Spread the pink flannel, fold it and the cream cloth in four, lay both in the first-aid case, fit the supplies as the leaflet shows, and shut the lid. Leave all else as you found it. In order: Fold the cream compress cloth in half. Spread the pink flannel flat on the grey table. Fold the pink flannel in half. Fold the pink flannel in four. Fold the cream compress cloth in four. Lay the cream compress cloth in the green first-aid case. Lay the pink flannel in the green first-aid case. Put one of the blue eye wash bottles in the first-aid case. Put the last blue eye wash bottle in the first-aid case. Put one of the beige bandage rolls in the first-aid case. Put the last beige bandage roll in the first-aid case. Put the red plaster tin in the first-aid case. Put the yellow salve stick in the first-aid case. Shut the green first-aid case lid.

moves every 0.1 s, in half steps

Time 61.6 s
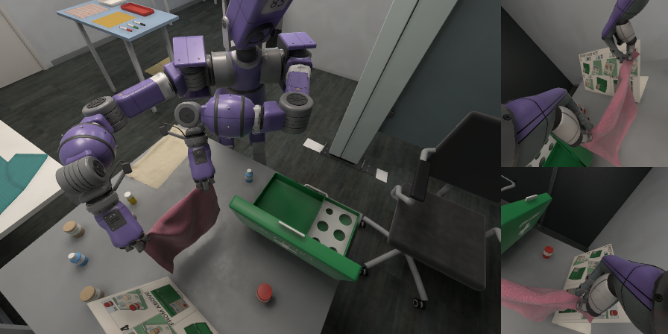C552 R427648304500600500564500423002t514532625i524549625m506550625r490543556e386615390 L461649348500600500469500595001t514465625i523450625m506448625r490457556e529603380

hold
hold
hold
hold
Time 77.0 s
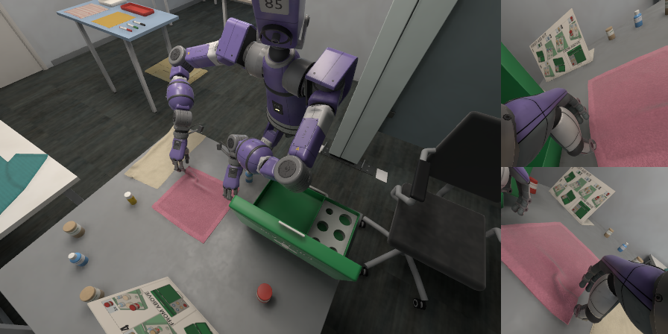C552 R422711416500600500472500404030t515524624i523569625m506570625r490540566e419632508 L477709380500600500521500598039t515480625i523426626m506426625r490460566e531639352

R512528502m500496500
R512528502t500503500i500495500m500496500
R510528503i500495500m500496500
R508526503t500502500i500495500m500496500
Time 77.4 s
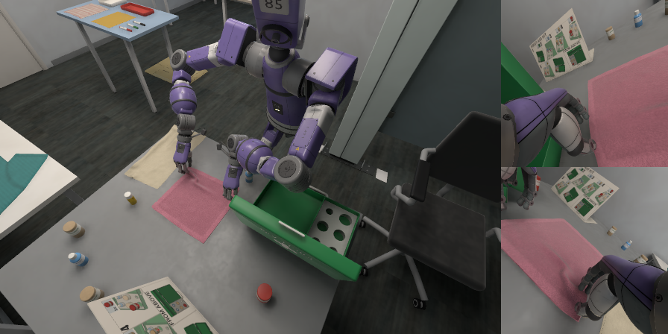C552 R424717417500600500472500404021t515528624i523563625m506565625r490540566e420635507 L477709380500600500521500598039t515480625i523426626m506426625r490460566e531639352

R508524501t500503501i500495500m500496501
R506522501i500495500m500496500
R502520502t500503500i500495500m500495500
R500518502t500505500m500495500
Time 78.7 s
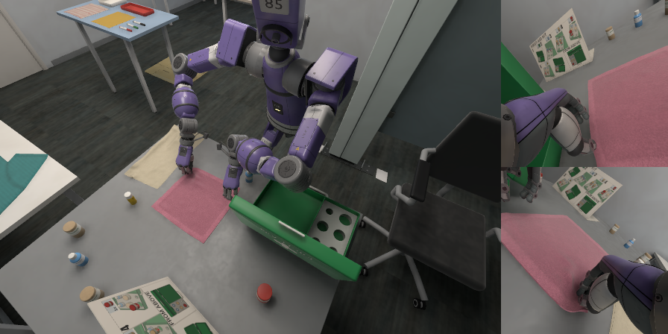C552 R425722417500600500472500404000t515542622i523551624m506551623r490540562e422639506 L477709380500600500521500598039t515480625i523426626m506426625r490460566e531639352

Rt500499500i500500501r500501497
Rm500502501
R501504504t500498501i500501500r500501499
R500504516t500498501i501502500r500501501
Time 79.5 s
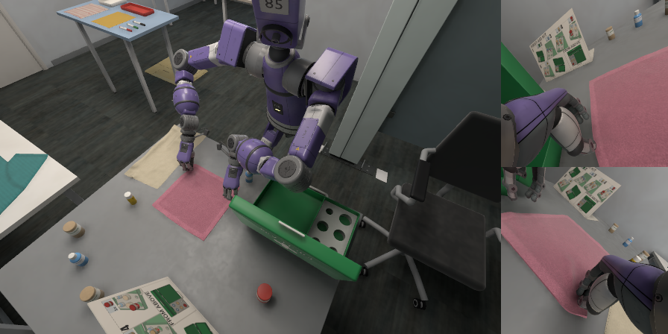C552 R425721422500600499472499404000t515539623i524552625m506554624r490541561e422636511 L477709380500600500521500598039t515480625i523426626m506426625r490460566e531639352

R502496532t501500500
R503474522
R501452510
R500442502t500498501i500504501m500502501r500499504
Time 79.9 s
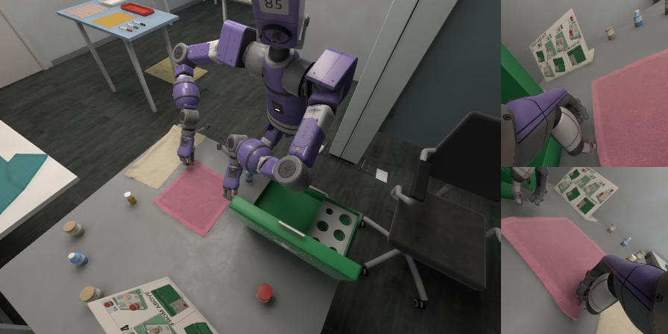C552 R426716427500600500472500404000t516539623i524552625m506554625r490541562e422630515 L477709380500600500521500598039t515480625i523426626m506426625r490460566e531639352

R500450500
R500472500
Rm500501500
hold
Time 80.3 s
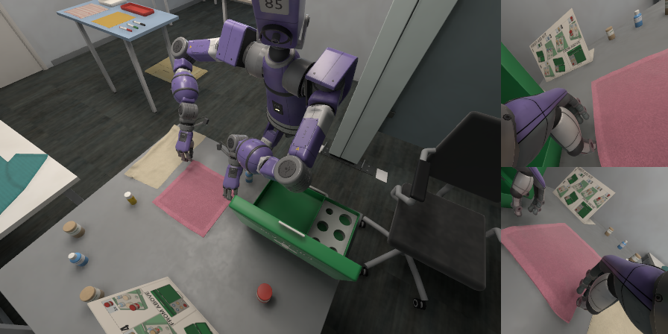C552 R426709427500600500472500404004t515537624i524556626m506556625r490540566e422626517 L477709380500600500521500598039t515480625i523426626m506426625r490460566e531639352

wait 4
B499499501
B496494503
B491487506
B485479509
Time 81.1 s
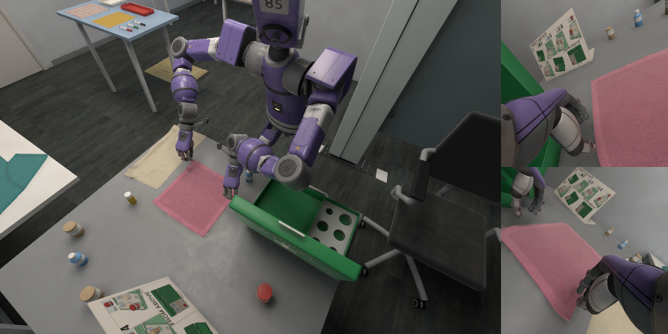C552 R425709429500600500473500404004t515537624i524556626m506556625r490540566e421626518 L477709382500600500520500598039t515480625i523426626m506426625r490460566e531639355

B480473513
B478469515
B477468515
B477469514
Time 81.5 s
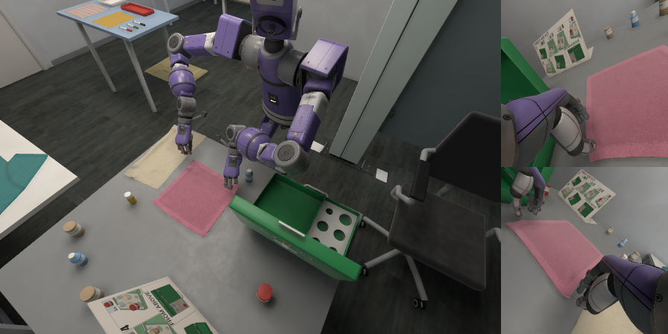C552 R423709440500600500477500403004t515537624i524556626m506556625r490540566e414626529 L477709395500600500516500599039t515480625i523426626m506426625r490460566e531639370

B480473513
B484478511
B490486507
B496494503
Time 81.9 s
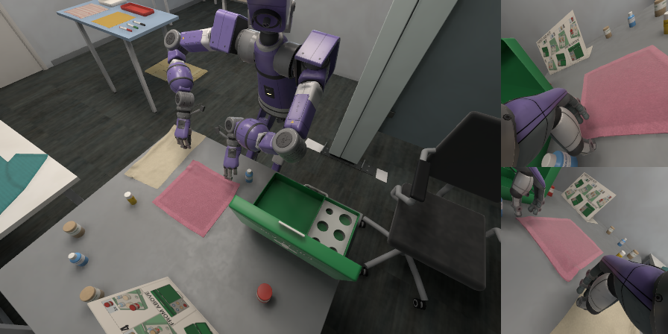C552 R420709449500600499480500402004t515537624i524556626m506556625r490540566e409626537 L476709406500600500513500599039t515480625i523426626m506426625r490460566e531639382

hold
hold
hold
hold
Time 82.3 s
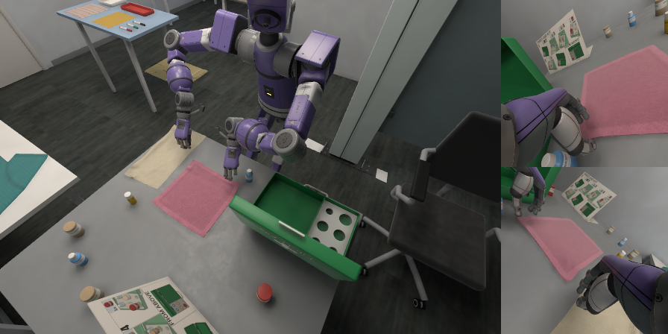C552 R420709448500600500480500402004t515537624i524556626m506556625r490540566e409626537 L476709405500600500513500599039t515480625i523426626m506426625r490460566e531639382

hold
hold
R497500480500504500500t500498500i500503500m500502500 L496500484500504500500i500501500
R495500458500508500500t500493500i500508500m500508500 L492500467500508500500
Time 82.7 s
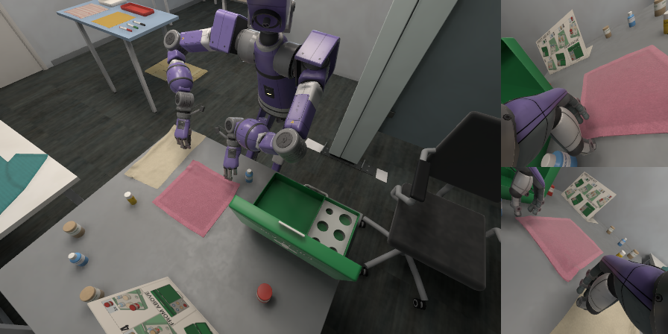C552 R420709447500600500479500402005t515537624i524557626m506557625r490540566e409627536 L475709404500600500514500599039t515480625i523426626m506426625r490460566e531638381

R491498433500510500500t500487500i500513500m500513500 L486500449500512500500
R489498417500514500500t500485500i500514500m500515500 L482498436500516500500
R488498409500516502500i500510500 L481498430500518500500e526466479
R488498405500516502500 L481498426500520502500e524464481
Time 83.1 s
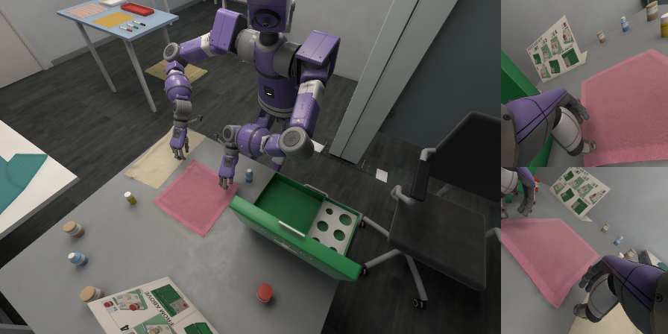C552 R418709433501600500471500404031t515524624i524570626m506570625r490540566e408638523 L472709394501600500523500597038t515480625i523427625m506426625r490460566e536633377

R486496405500516502500t500498500 L481498428500520502500
R488496407500516500500 L481498428500518500500
R489498411500516500500 L481498430500518500500
R489498417498514502500e512522422 L482498436500516502500e513480492
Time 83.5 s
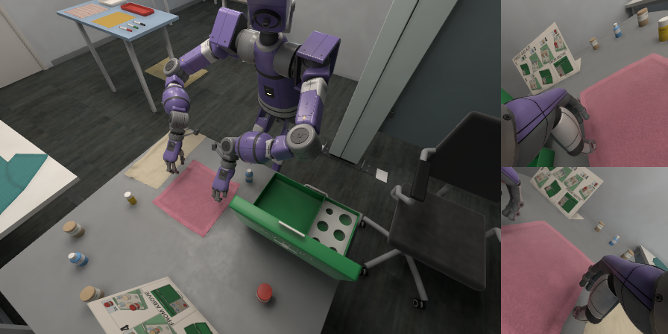C552 R415709410501600501459501409038t515520624i524573626m506573625r490540566e410647505 L467709376501600500538500592038t515480625i523427625m506426625r490460566e541628375

R492498435498512502500 L486498449500514502500
R494498454498508500500 L492498465498510500500
R497500476500504500500 L498500482
L499500494
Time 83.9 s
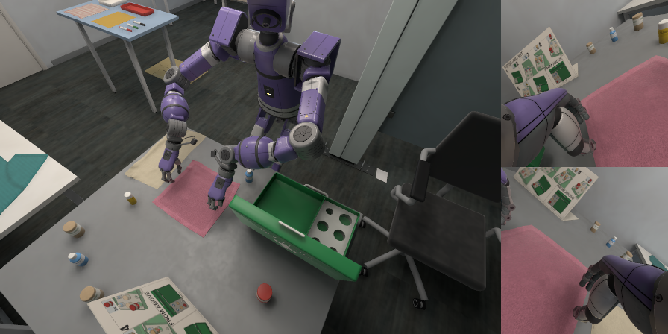C552 R414708399500600500453500412038t515520624i524573626m506574625r490540566e412649495 L465708368500600500545500589038t515480625i523427625m506426625r490460566e542625374

hold
hold
hold
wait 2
R500522502 L496522502
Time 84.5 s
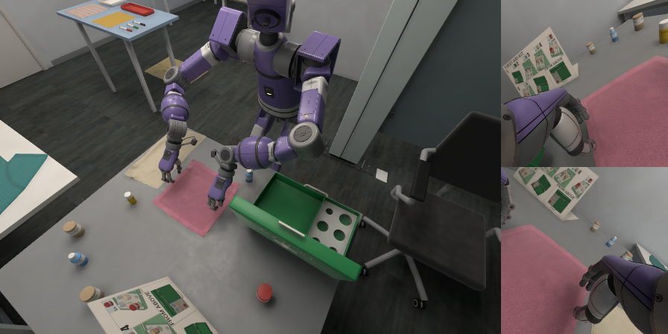C552 R414709400500600500453500412038t515520624i524573626m506574625r490540566e412649495 L465709368500600499545501589038t515480625i523427625m506426625r490460566e542625374

R499542504 L495544505
R501554506500502500500 L493554507500502500500
R501548504 L493548507e483526512
R501542504 L497540504e487520510
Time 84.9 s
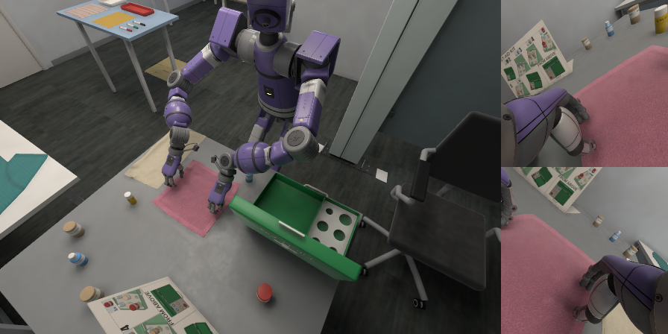C552 R414719401500600500452500412038t515520624i524573626m506574625r490540566e415653495 L464720369500600500546500589038t515480625i523427625m506426625r490460566e539632377

R498526500 L498526502e493514507
R500516502 L500516500
hold
Ri500501500 Lt500499500m500500501
hold
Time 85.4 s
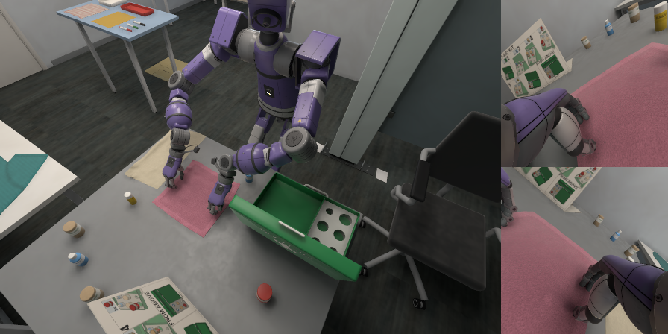C552 R414721401500600500452499412038t515520624i524573625m506573625r490540566e416654495 L463721369500600499545501589038t515480624i524427625m506427625r490460566e538633377

Li501499500
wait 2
Rt500504500i500495500m500495500 Lt500494500i500504500m500505500
hold
Li500505500m500505500
Rt500504500i500495500m500496500 Lt500495500i500505500m500505500
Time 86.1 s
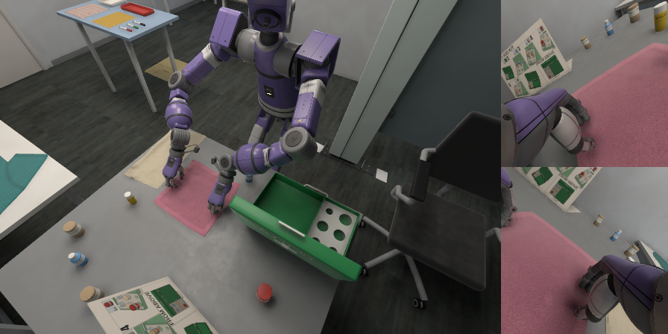C552 R414721401500600500452499412031t515523624i524569625m506569625r490540566e416654495 L463721369500600499546501589030t515476625i524431625m506431625r490460566e538633377

Rt500504500i500495500m500496500 Lt500495500i500505500m500505500
Ri500495500m500496500 Lt500495500i500505500
Rt500504500i500495500m500496500 Lt501494500i500505500m500504500
Rt500504500i500495500m500496501 Lt501494500i500505500m500504500
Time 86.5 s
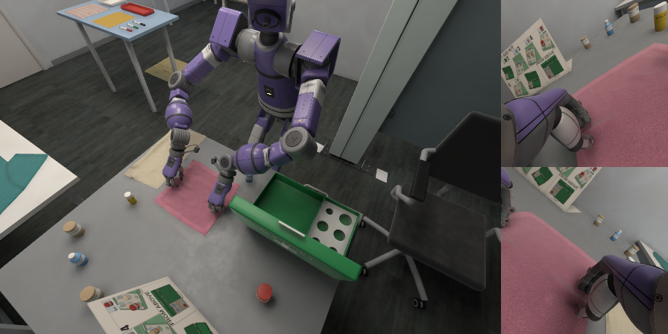C552 R414721401500600500452500412023t515526624i524563626m506564625r490540566e416654495 L463721369500600499546501589019t514471625i524437625m506437625r490460566e538633377

Rt500505500i500495500m500496501 Lt501494500i500505500m500504501
Rt500505500i500494500m500496500 Lt500494500i500505500m500504501
Rt501505500i500494500m500495500 Lt500494499i500505500m500504500
Rt501505500i500494500m500495500 Lt500494500i500505500m500505500
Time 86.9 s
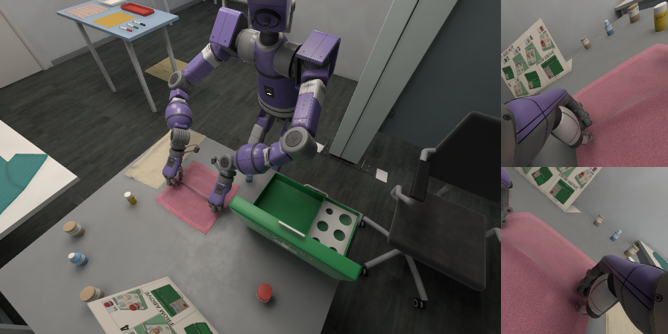C552 R414721400500600500452500412012t515531624i524557626m506558625r490540566e416654495 L463721369500600499546501589008t515466625i524443626m506442625r490460566e538633377

Rt500505500i500494500m500496500 Lt500494500i500505500m500505500
Rt500505500i500494500m500495500 Li500506500m500505500
Rt500506500i500493499m500495500 Lt501492499i500506499m500505500
Rt500507499i499493498m500495500 Lt501497499i500507499m500506500
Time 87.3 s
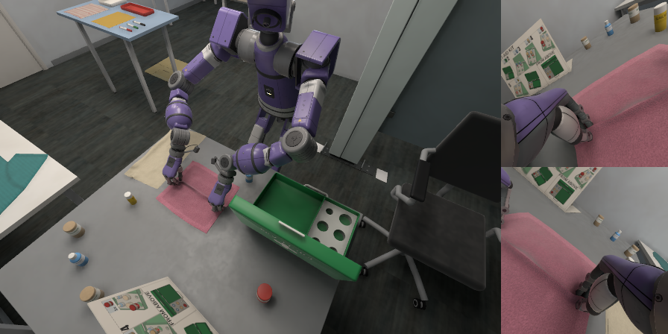C552 R414721400500600500452500412005t515532625i525551626m506554626r490540566e416654495 L463721369499600499546501589003t514464626i525447626m507446626r490460566e538633377

Rt500503499m500494499 Lm500506500
Rm500494500 Lt501490497i498504498m499503498
Rt501511497m499496498r500500499 Lt502482495i497506497m499505496r500500498
Rt501518495i497493497m499494496r500500497 Lt502476492i497508496m499507495r500500497
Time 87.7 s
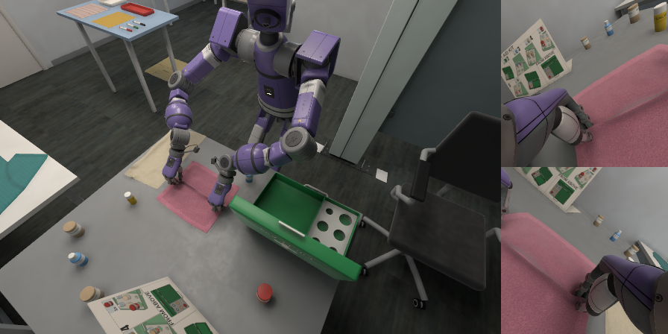C552 R414721400500600500452499412004t515531625i524549625m507552626r490540566e416654495 L463721369500600499546501589002t514465625i524448626m506447626r490460566e538633377

Rt502524492i497491496m499492494 Lt503476491i497510496m499509495
Rm499493496r500500497 Lt503477492r500500497
R498508500t502521493r500500497 Lr500500497
hold
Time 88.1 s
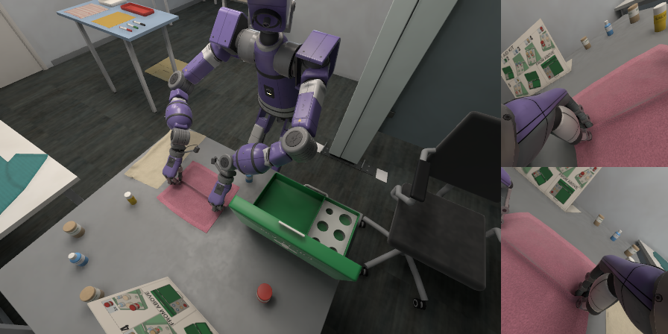C552 R414721401500600500452500412001t515535625i525550625m505551625r490540562e416654495 L463721370499600499546501589001t514463625i524448626m506446626r490460561e538633377

Rr500500497 Lr500500497
Rr500501497
Lr500499497
Rr500501497
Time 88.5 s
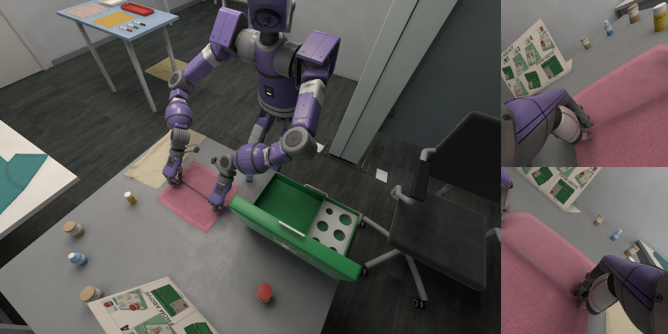C552 R414721401500600500452500412001t515535625i525550625m505551625r490541558e416654495 L463721370499600499546501589001t514463625i524448626m506446626r490459558e538633377

Lr500499498
Rr500501498 Lr500499498
hold
Rr500502499 Lr500499499
Lr500498499
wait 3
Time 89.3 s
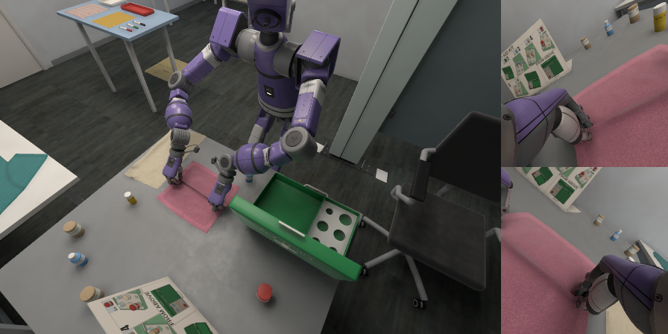C552 R414721401500600500452500412001t515535625i525550625m505551625r490544556e416654495 L463721370499600499546501589001t514463625i524448626m506446626r490456555e538633377

R498498500 L504498499
R498478500 L504480499
R501456504 L504456501
R506438513 L507438511e516462484
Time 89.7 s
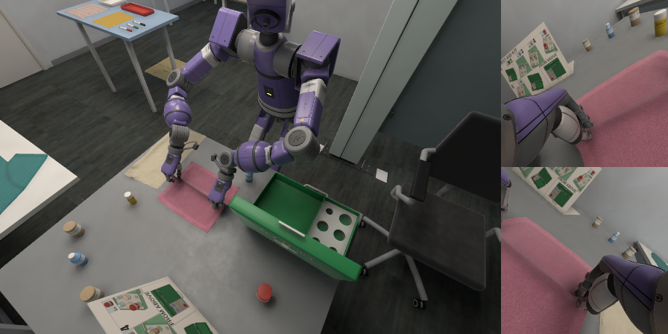C552 R414715401500600500452500412000t515535625i525550625m505551625r490544556e414652496 L464715370500600499546501589001t514463625i524448626m506446626r490456555e539631376

R513426523e475466523 L513426523e518454484
R518410530 L518412528e524448483
R520398534 L520398534e526442485
R523398535 L523398535e525444487
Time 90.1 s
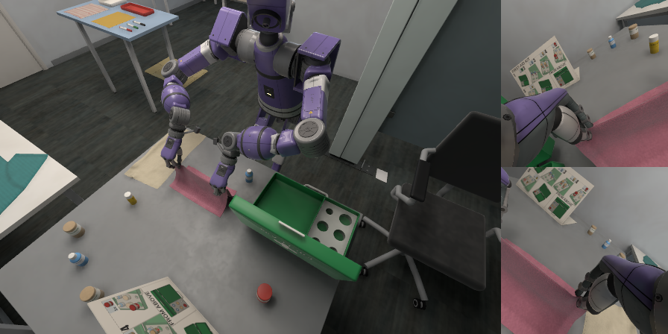C552 R417698407500600500452499412000t515535625i525550625m505551625r490544556e409645501 L467698375499600499546501589000t514463625i524448626m506446626r490456555e544620373

R520408532 L520408532e521450491
R515428526 L515428526e515460494
R510450517 L508450517e508472497
R503482508 L505482505
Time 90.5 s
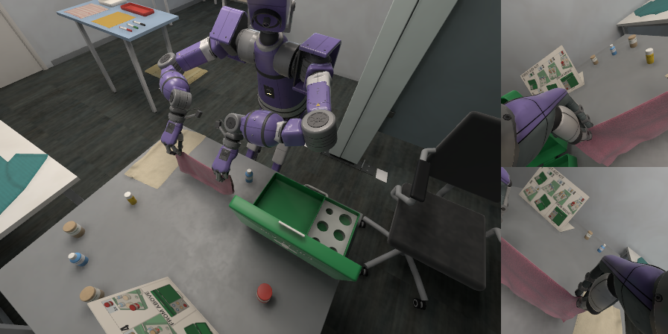C552 R421682412500600500452500412000t515535625i525550625m505551625r490544556e406638505 L471682381500600499546501589000t514463625i524448626m506446626r490456555e547612371

R500494500
hold
hold
hold
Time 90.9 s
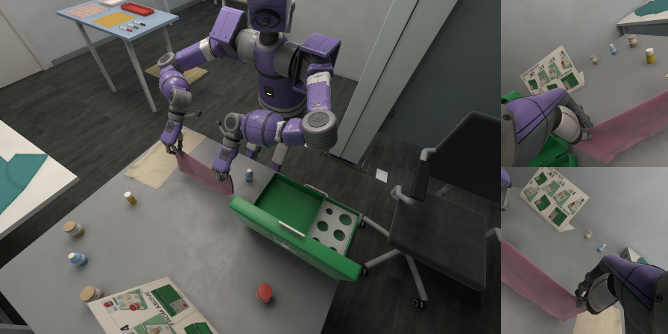C552 R421681412500600500452500412000t515535625i525550625m505551625r490544556e406638505 L471681381500600499546501589000t514463625i524448626m506446626r490456555e548611371

hold
hold
hold
hold
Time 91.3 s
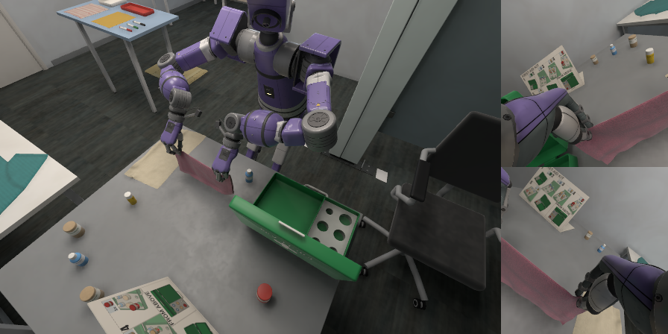C552 R421681412500600500452500412000t515535625i525550625m505551625r490544556e406638505 L471682381500600499546501589000t514463625i524448626m506446626r490456555e548611371

hold
hold
hold
hold
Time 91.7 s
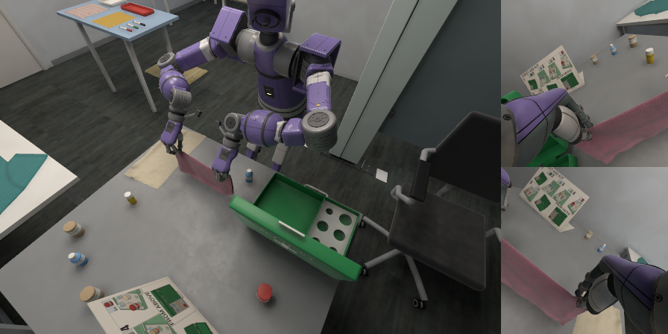C552 R421682412500600500452500412000t515535625i525550625m505551625r490544556e406638505 L471682381500600499546501589000t514463625i524448626m506446626r490456555e548611371

R490512483 L490512485
R480524466 L480524466
R469540449 L469538449
R462548442 L464548442e478520505
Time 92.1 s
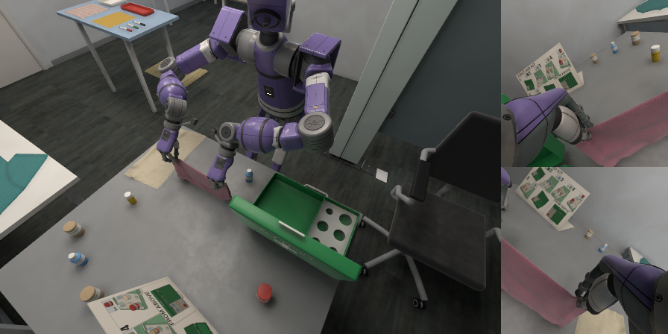C552 R417686406500600500452500412000t515535625i525550625m505551625r490544556e407640500 L467686375500600500545500589000t514463625i524448626m506446626r490456555e546614372

R462558442 L464558442e473526507
R465566444 L465566444e471534510
R469572447 L467572448e469540512
R470574451 L469574449e466542514
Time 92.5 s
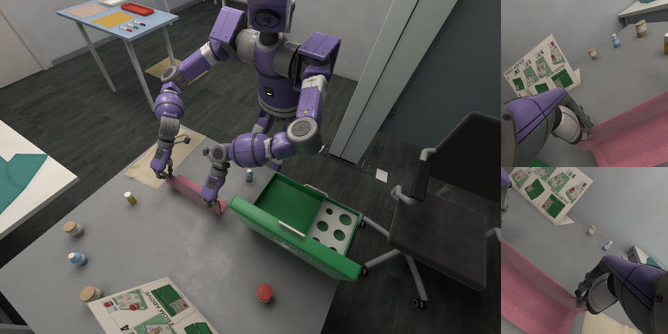C552 R409702392500600501452501412000t515535625i525550625m505551625r490544556e411646490 L459702361500600500545500589000t514463625i524448626m506446626r490456555e539621374

R470570455 L472570453e466540518
R472564457 L474564457
R477554461 L477554463
R480546466 L480546466
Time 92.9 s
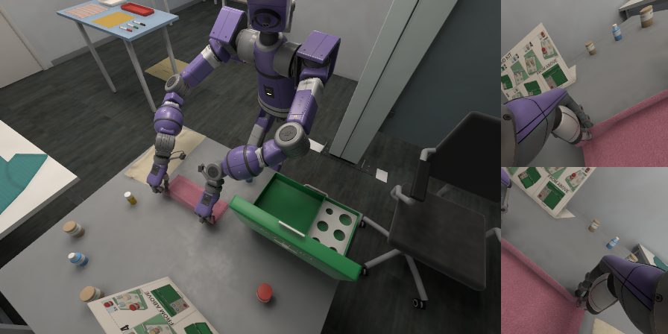C552 R404714385500600501452501412000t515535625i525550625m505551625r490544556e417650480 L454713354500600500546500589000t514463625i524448626m506446626r490456555e532629378

R480536470 L482536470
R485528476 L485528476
R490516485 L490516485
hold
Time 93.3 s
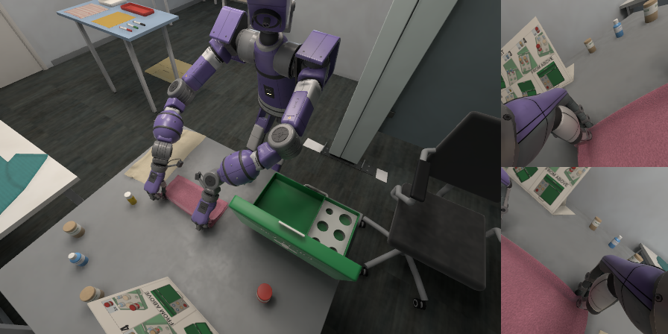C552 R401719379500600500452500412000t515535625i525550625m505551625r490544556e421651473 L450719348500600500546500589000t514463625i524448626m506446626r490456555e527634381

hold
R500502502 L502502500
hold
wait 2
Rt502516495i497494498m500497498r500499501 Lt503481493i498507497m499508496r500501501
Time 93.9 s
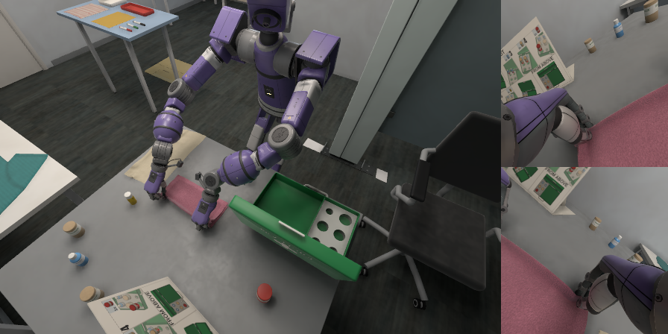C552 R401719379500600500452500412000t515535625i525550625m505551625r490544556e421651473 L450719348500600500546501589000t514463625i524448626m506446626r490456555e527634381

Rt501501498i500508501m501510500r500498504 Lt502494497i500497499m500498498r500502504
Rt500484500i500524501m501523501r500499507 Lt501509499i500486501m500487500r500502506
Rt500477500i500525500m501527501r500498509 Lt501515499i500484500m500483499r500504508
Rt500477501i500522499 Lt501518499i499483499m500484500r500502507
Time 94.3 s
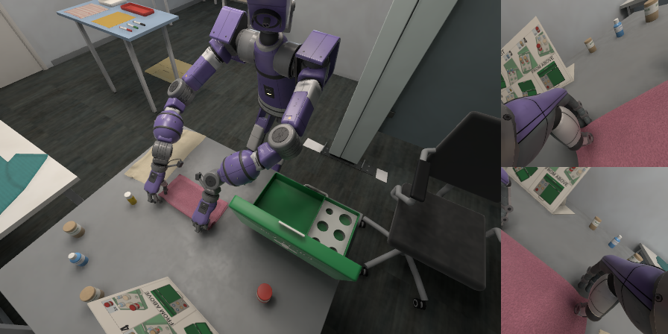C552 R400720380500600500452500412029t515525625i525568627m506570625r490542562e421651473 L451720348500600499545500589016t515468624i524438626m506436625r490459561e527634381

Rt500488500i498512499m500510500 Lt500511500i500490499m500492500
Ri499506499 Lt500504500i500496500m500498500
Lr500499501
Lm500501500
hold
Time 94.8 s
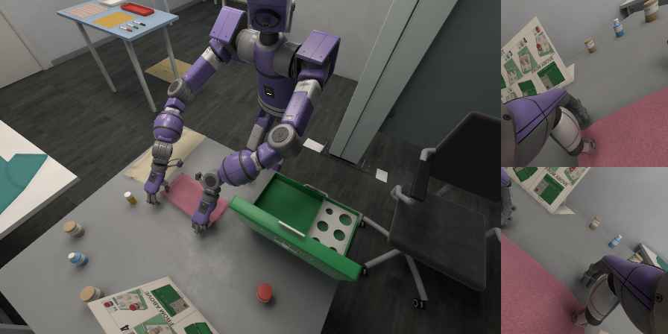C552 R400720380500600500452500412052t515513624i524580625m506580625r490541566e421651473 L451720348500600499546501589035t515478624i524429626m506428625r490460566e527634381

R500500498 L498500498
R497500494 L495500495
R495500493 L495500493
R495500491 L495500491
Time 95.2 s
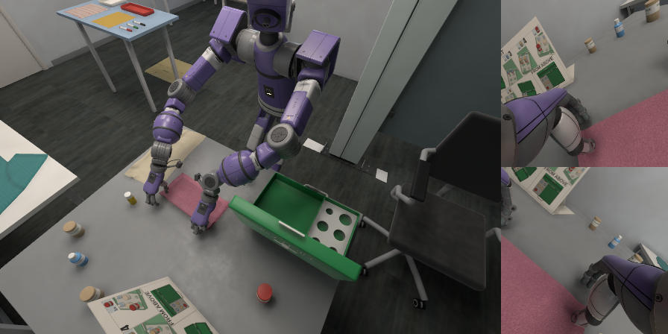C552 R400720378500600500452500412052t515513624i524581625m506580625r490541566e421651472 L450719347500600499545501589035t515478624i524429626m506429625r490460566e526634382

R495500491 L493500491
R492500487 L491500489
R492498487 L492498487
R492494487 L494492487
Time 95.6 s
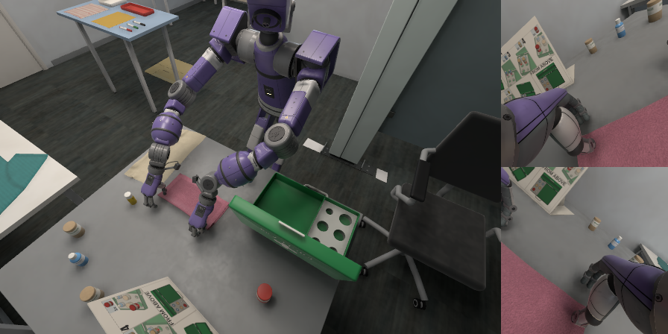C552 R398719376500600500452500412052t515513625i524581625m506580625r490541566e423650468 L448719345500600500545500589035t515478624i524429626m506429625r490460566e524635383

R495482489 L495476489
R495462495 L495452495e506466483
R498446498 L503434508500502500500e523450473
R498446498 L515426524e540446467
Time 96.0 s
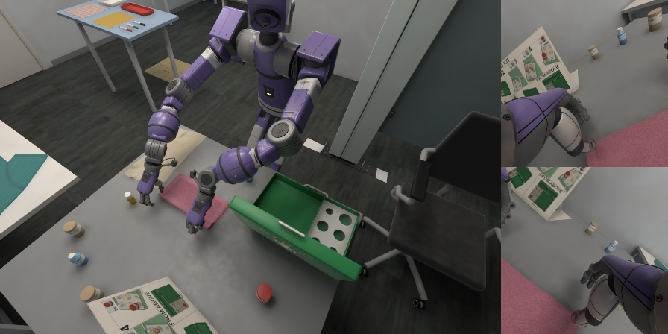C552 R397711374500600500452500412052t515513625i524581625m506580625r490541566e421647468 L448708345500600499546501589035t515478624i524429626m506429625r490460566e526628380

R500460498 L530426543502504500500e554448467
R500482500 L542428559502508500500e562448468
L548426562500510500500e565448474
L554428562502510498500e566450480
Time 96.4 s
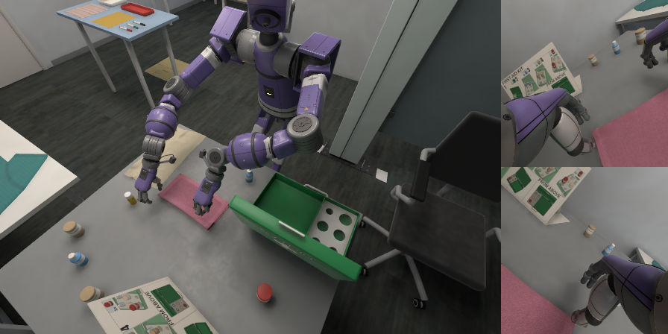C552 R397707374500600500452500412052t515513625i524581625m506580625r490541566e419645469 L457692357499600499551501586035t515478624i524429626m506429625r490460566e539617373

L557422553502508500500e566450484
L560424547502510500500e569452489
L565422538502510498500e574454495
L566418530502510498500e579452500
